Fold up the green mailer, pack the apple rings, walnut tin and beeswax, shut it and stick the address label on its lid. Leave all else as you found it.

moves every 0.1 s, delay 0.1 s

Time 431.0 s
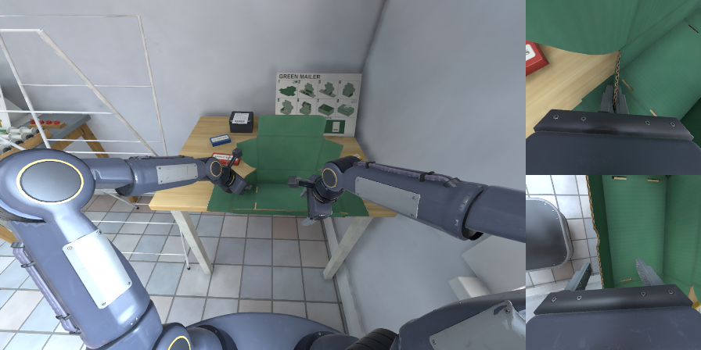C544 R533626342479594529507472596090e573538261 L485635376547577544568502426003e421550295

R550502501500505513500
R550504502500506513500
R545505505500506512500
R539505511499506510500
R523505522496506507500
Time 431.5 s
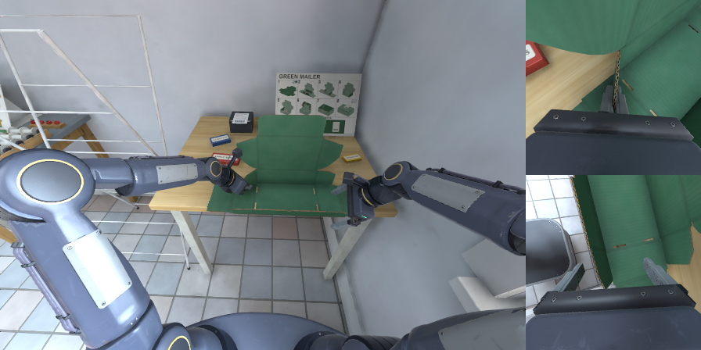C544 R557627343460586532522476594110e578539256 L485635376547577544568502426003e421550295

R510504532493506505500
R502504535491506504500e496508543
R501504532491506504500
R499504529492506504500
R499504526493505504500
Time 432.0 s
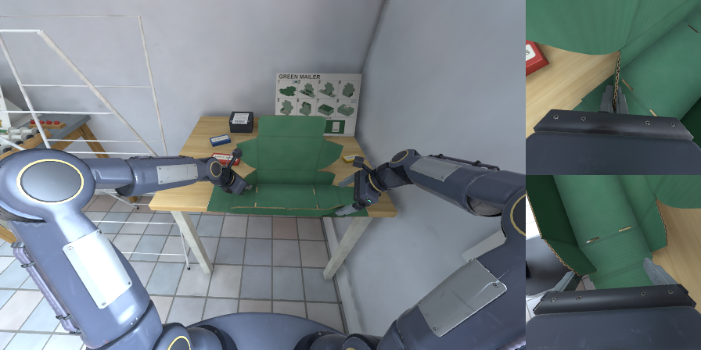C544 R564630357454585526534490593110e578543274 L485636376546577545568502426003e421550295

R498502522495504503500
R496501518497502502500
R493501511498496501500
R490501504499490500500
R490500495500488500500
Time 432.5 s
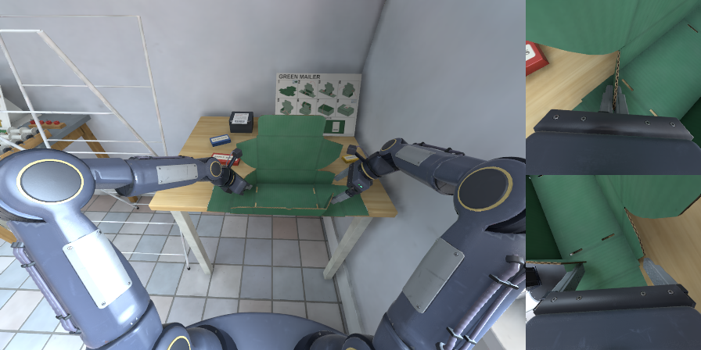C544 R562631367451585519537500593110e577548286 L485635376547576544568502426003e421550295

R490500488500487500500
R492499483500488500500
R493500483500490500500
R495500489
hold
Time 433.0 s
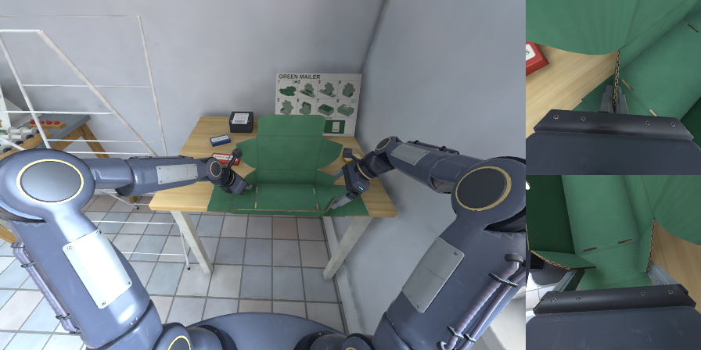C544 R558631362448585510518500598110e577548286 L485635376547576544568501426003e421550295

hold
R499500500500499500460
hold
hold
hold
